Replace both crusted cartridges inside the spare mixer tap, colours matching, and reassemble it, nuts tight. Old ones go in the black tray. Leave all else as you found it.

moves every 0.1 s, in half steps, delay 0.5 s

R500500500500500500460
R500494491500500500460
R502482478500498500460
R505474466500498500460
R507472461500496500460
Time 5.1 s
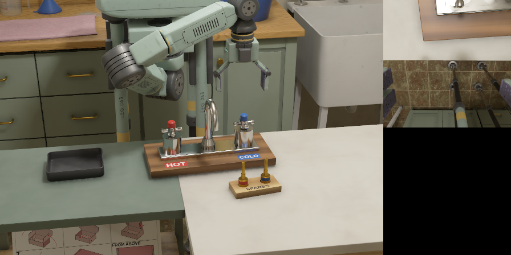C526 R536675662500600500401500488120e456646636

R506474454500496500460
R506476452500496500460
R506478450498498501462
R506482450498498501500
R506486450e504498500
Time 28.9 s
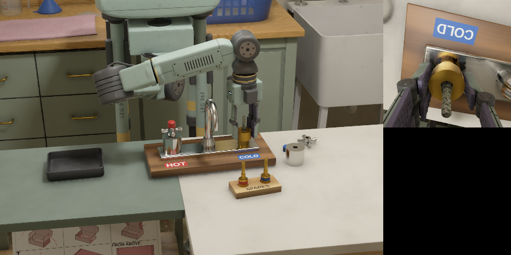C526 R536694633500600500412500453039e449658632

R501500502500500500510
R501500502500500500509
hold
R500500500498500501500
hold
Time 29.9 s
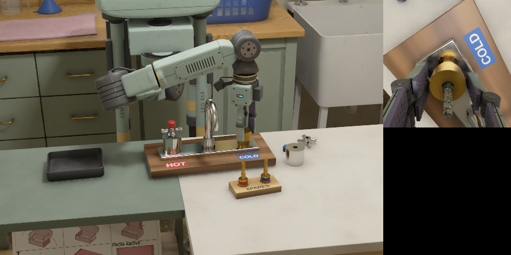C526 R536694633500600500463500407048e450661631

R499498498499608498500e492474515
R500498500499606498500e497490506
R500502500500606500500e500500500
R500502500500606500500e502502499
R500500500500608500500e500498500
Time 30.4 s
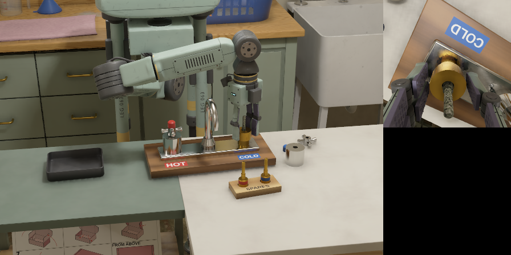C526 R536694634500600500418500443048e448654634

R500500500500606500500e499502498
R500500500499606498500e498500501
R500500500499604498500e499504498
R500500500500604500500e498490505
R500500500500606500500e499496503
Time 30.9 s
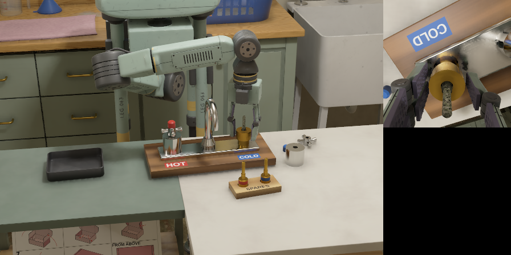C526 R536694633500600500410500544048e447650637

R500500500500606500500e500502500
R500500500499606498500e498498501
R500500500499604498500e499502498
R500500500500604500500e500498500
R500500500500608500500e502502499
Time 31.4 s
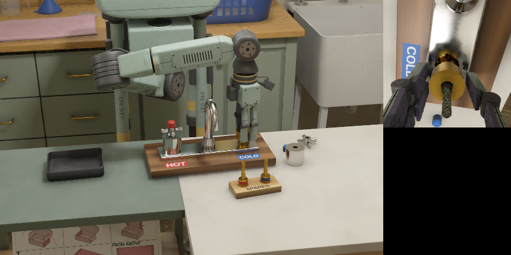C526 R536694633500600500475500597048e447649637

R500500500500608500500e502502499
R501500502499606498500e499498503
R500500500500578500500
R500500500500540500500
hold
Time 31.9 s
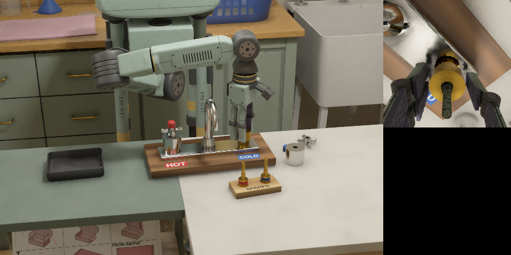C526 R536694633500600500564500577048e447649637

hold
R500500500500498500486
hold
hold
hold
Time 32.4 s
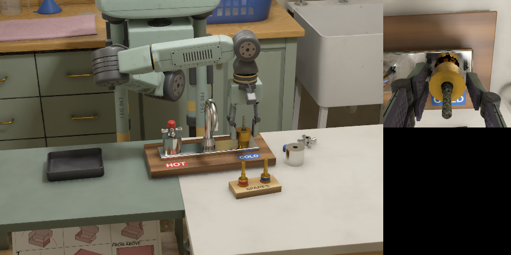C526 R536694633500600500599500513048e447647638

hold
hold
R500500500500500500493
R500500500500474500504
R500498500500434500500
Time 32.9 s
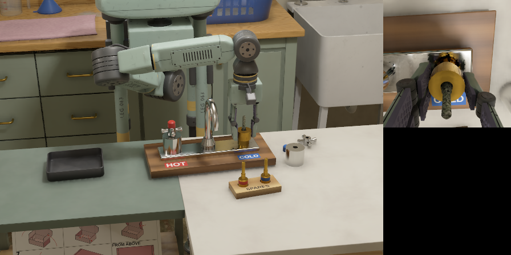C526 R536694633500600500599500513040e447647638

R500498500500404500500
R500498500500396500500e514554470
R500498500500396500500e510536481
R500498500500394500500e507514492
R500498500500392500500e504502498
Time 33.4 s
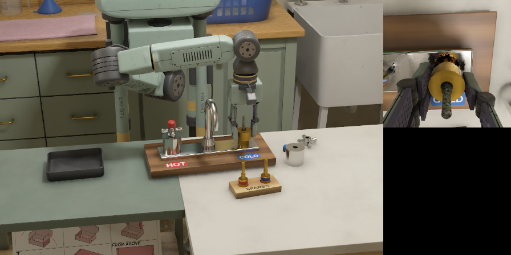C526 R536694633500600500598500519039e447648638

R500498500500392500500e504502498
R500498500500396500500e501494502
R500498500500396500500e500500500
R500498500500396500500e501496502
R502498499500394500500e504502498
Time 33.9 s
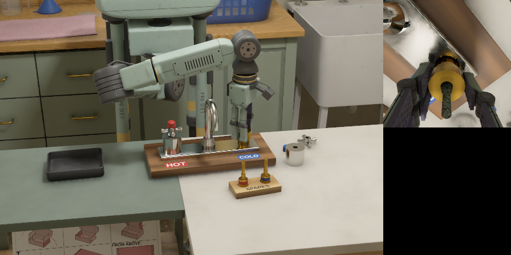C526 R536694633500600500545500589039e449658633

R502498499500392500500e504498500
R502498499500392500500e501496502
R500498500500394500500e503498501
R500498500500394500500e502500499
R500498500500394500500e504504498
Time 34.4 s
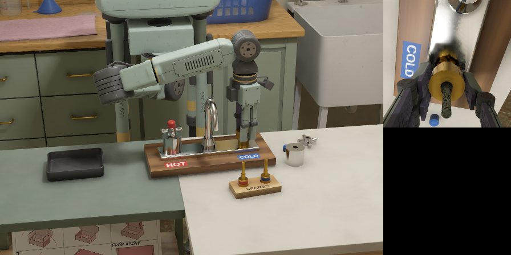C526 R536694633500600500454500589039e449658633

R502498499500394500500e501494502
R503498501501394502500e504502498
R501498502501394502500e504496500
R501498502500394500500e504508495
R501498502500394500500e502500499
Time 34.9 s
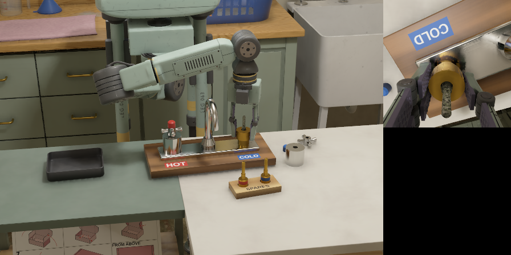C526 R536694633500600500401500513039e449658633

R501498502500420500500e501494502
R501498502500460500500
hold
hold
R501498502500502500510
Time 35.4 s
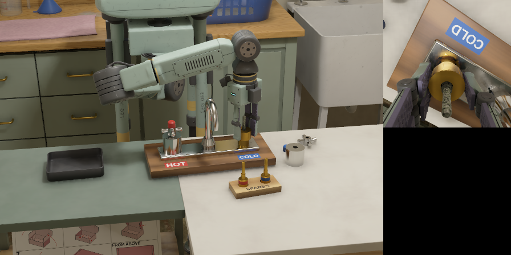C526 R536694633500600500432500426039e449659632

R501498502500502500509
hold
hold
R499502498501510502500
R499502498500546500500
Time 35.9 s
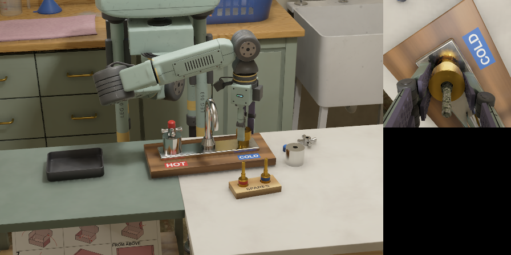C526 R536693633500600500463500407039e449658632

R500500500500584500500
R498498501500602500500e488450529
R500500500500604500500e494468519
R500500500500606500500e496484509
R500500500499604498500e499502498
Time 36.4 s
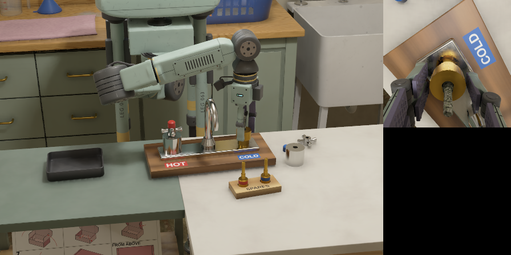C526 R536693633500600500460500408048e449658632

R500500500500604500500e500500500
R500500500500606500500e500500500
R500500500500606500500e500492504
R500500500499606498500e497494504
R500500500500608500500e500502500
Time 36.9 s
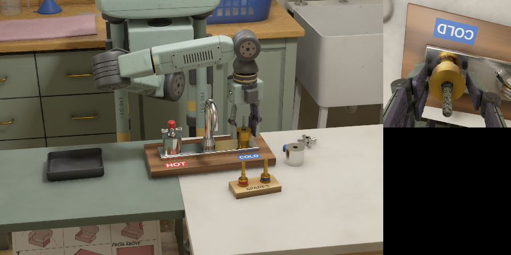C526 R536693633500600500404500471048e447650637

R500500500500604500500e501498502
R500500500500606500500e504502498
R500498500499606498500e500500500
R501500502499606498500e500500500
R500500500500606500500e499502498
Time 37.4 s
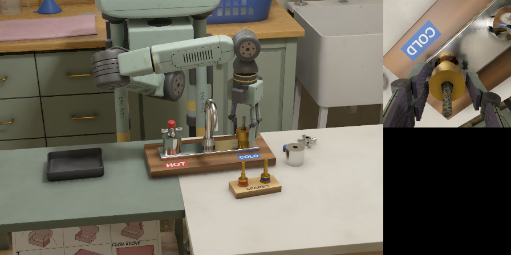C526 R536693633500600500421500561048e447649637

R500500500500606500500e501496502
R500500500500606500500e500502500
R500500500500606500500e500500500
R500500500500604500500e500500500
R500500500500604500500e499502498
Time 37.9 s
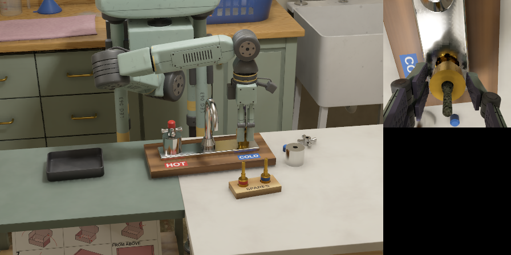C526 R536693633500600500504500600048e447649637

R500500500500594500500e500500500
R500500500500560500500
hold
hold
R500500500500500500486
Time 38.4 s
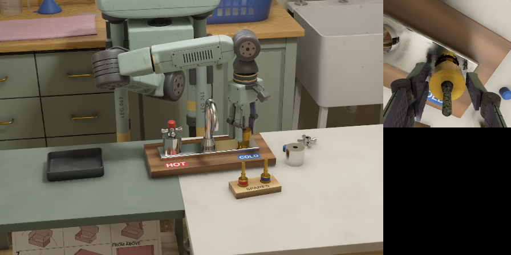C526 R536693633500600500584500554048e447649637

hold
hold
hold
hold
R500500500500500500493
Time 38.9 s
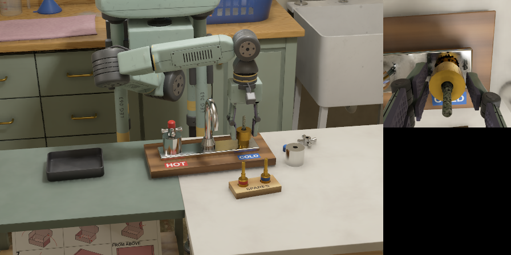C526 R536693633500600500599500513048e447648638

R500500500500498500504
R500500500500472500500
R500500500500432500500
R500500500500404500500
R500500500500396500500
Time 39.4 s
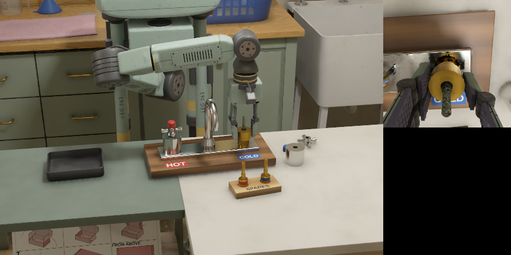C526 R536693633500600500599500512039e447648638

R500500500500394500500e508528485
R500500500500392500500e506520490
R500500500500394500500e502504499
R500500500500394500500e502502499
R500500500500396500500e498498501
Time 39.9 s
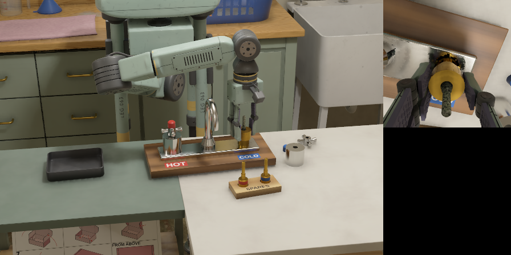C526 R536693633500600500586500551039e448653635

R502500499500392500500e499494503
R502500499500392500500e501496502
R502500499500392500500e502500499
R502500499500392500500e503506496
R502500499500392500500e501496502
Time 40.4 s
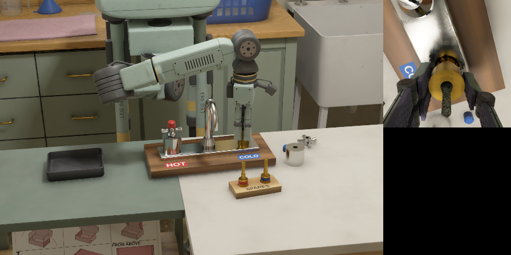C526 R536693633500600500509500600039e449658633

R502500499500392500500e504504498
R502500499500394500500e504498500
R503500501500394500500e504502498
R501500502500394500500e501494502
R501500502501392502500e501494502
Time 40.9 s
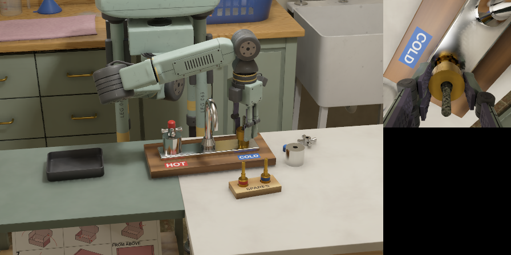C526 R536693633500600500424500565039e449658633

R501500502501394502500e502500499
R501500502500394500500e504502498
R501500502500394500500e504502498
R501500502500422500500
R501500502500462500500
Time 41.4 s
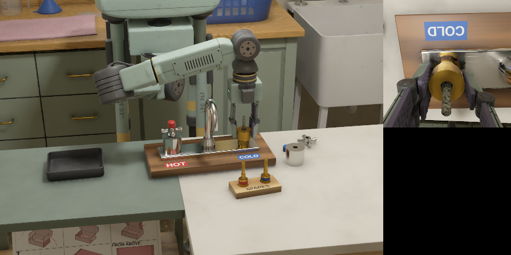C526 R536693633500600500403500474039e449658633

hold
hold
R501500502498500501510
R501500502498500501509
hold
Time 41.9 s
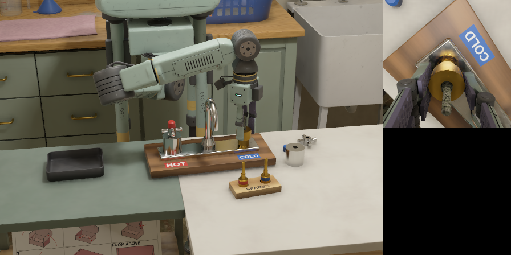C526 R536693633500600500459500409039e449659632

hold
R500500500500510500500
R500500500500546500500
R500500500500584500500
R499500498500602500500e485448528
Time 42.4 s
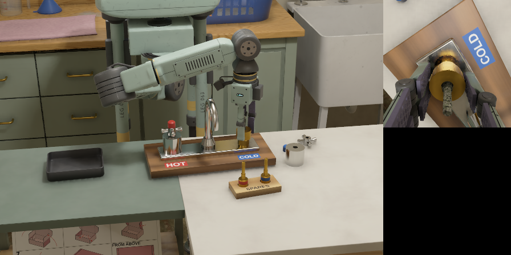C526 R536693633500600500463500407044e450659632

R499500498502606499500
R500500500501606497500e492476515
R500500500499608498500e497494504
R500500500500606500500e500500500
R500500500500606500500e501504497
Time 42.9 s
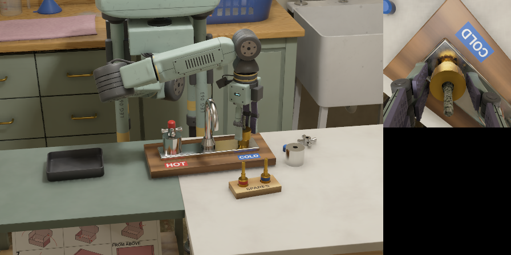C526 R536693633500600500436499423048e449655634

R500500500500606500500e501498502
R500500500500604500500e500500500
R500500500500606500500e500500500
R501500502499606498500e500500500
R500500500500604500500e499504498
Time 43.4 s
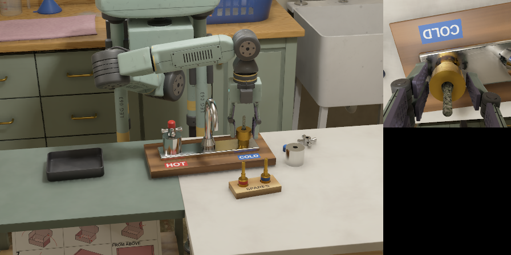C526 R536693633500600500400500507048e447649637

R500498500500604500500e498498501
R500500500500608500500e499502498
R498500501500606500500e498500501
R500500500500606500500e498500501
R500500500500606500500e500502500
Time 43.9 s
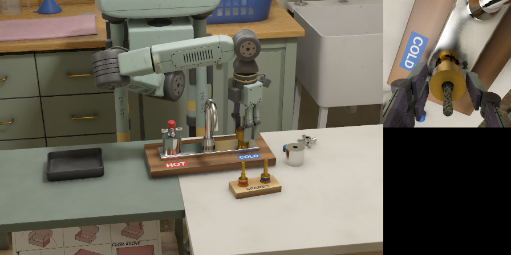C526 R536693633500600500449500586048e447649637

R500500500500604500500e500498500
R500500500500606500500e499502498
R500500500498606501500e500500500
R500500500498598501500e501504497
R500500500500560500500
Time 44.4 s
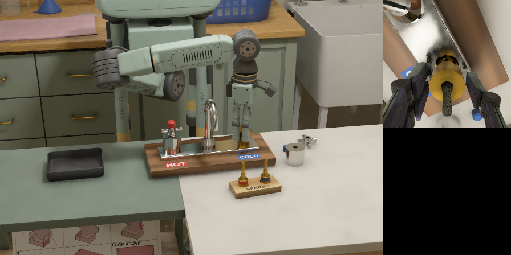C526 R536693633500600500541500591048e447649638

hold
hold
hold
R500500500500500500486
hold
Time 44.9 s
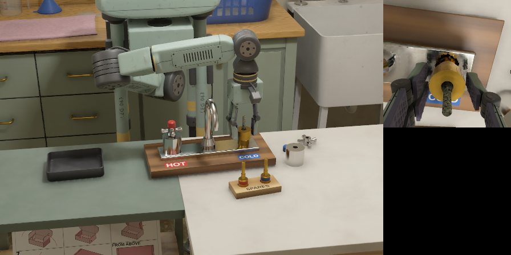C526 R536693633499600500597501523048e447649637

hold
hold
hold
hold
R500500500500490500494
R500500500500454500500
